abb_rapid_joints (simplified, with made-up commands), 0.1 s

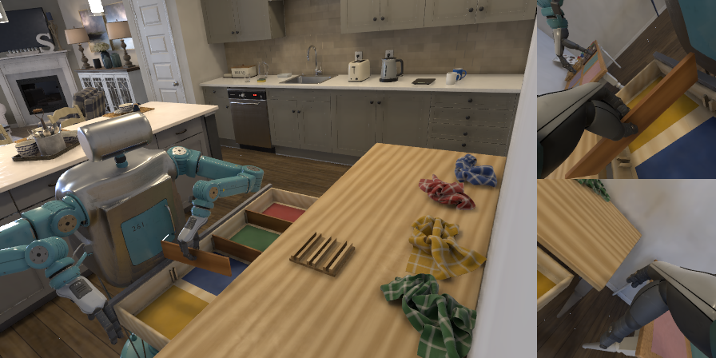R joints 6 95 13 134 -108 67 -130, 441 -350 984, 0 0 -100, 100 0 0, 96, tips 15 -12 123, 21 106 124, 4 106 125. L joints 78 32 -69 127 77 -71 2, 359 9 918, 0 1 -100, -4 100 1, 3, tips 15 -37 125, 21 -55 125, 3 -54 125. Torso joints 234. Base. Camera 1173 -566 1616, -56 71 -43, 81 57 -11
T_ROB_R: MoveAbsJ [6.3,94.7,13.1,133.7,-108.1,67.1,-130.3], v10, fine, tool0;
T_ROB_R: g_MoveTo 96.0;
T_ROB_R: Set_thumb [15.0,-12.0,123.1];
T_ROB_R: Set_index [21.2,105.6,124.3];
T_ROB_R: Set_middle [4.0,106.3,125.3];
T_ROB_L: MoveAbsJ [77.7,32.4,-69.1,127.5,77.3,-71.2,1.9], v10, fine, tool0;
T_ROB_L: g_MoveTo 2.9;
T_ROB_L: Set_thumb [15.0,-36.6,125.0];
T_ROB_L: Set_index [21.0,-55.1,125.2];
T_ROB_L: Set_middle [3.3,-53.9,125.3];
Set_torso [234.0];
Set_base [0.0,0.0,0.0];

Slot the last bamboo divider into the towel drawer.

T_ROB_L: MoveAbsJ [75.6,32.3,-70.6,127.9,74.7,-70.0,1.7], v100, fine, tool0;
T_ROB_L: g_MoveTo 0.0;
T_ROB_L: Set_thumb [14.5,-50.7,120.5];
T_ROB_L: Set_index [20.4,-46.8,122.0];
T_ROB_L: Set_middle [4.0,-47.3,121.8];
Set_base [-0.1,0.0,0.0];
